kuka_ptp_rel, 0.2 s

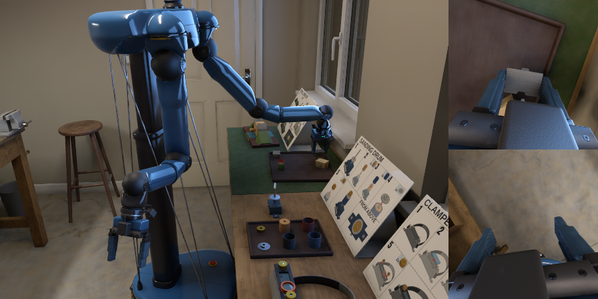R joints 92 -8 115 -1 -82 3, 61 -612 81, -4 -42 -91, -100 9 0, 94. L joints 13 35 56 -14 -91 94, 608 391 63, -6 24 -97, 96 28 1, 53. Torso joints 727. Base. Camera 572 -1386 765, -24 90 -37, 97 24 -3

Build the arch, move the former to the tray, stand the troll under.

L: PTP_REL {A1 1.99, A2 -6.09, A3 15.89, A4 1.11, A5 -6.92, A6 -3.24}
L: GRIP(43.4)
